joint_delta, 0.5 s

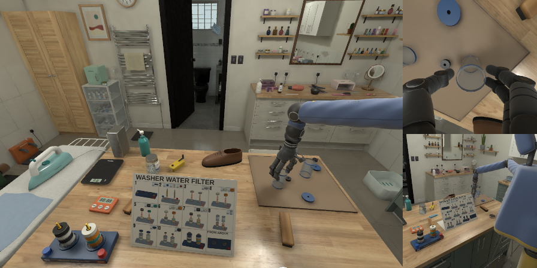R joints 108 63 -128 88 -68 8 11, 744 -631 100, 0 0 -100, -22 97 0, 67, tips 0 -46 176, 15 44 178, -15 44 178. Torso joints 802. Base. Camera 144 -33 782, 83 -22 -51, -25 -97 0

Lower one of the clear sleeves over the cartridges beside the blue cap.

R500500500500500500500480t500510500i500490500m500489500 B500500500
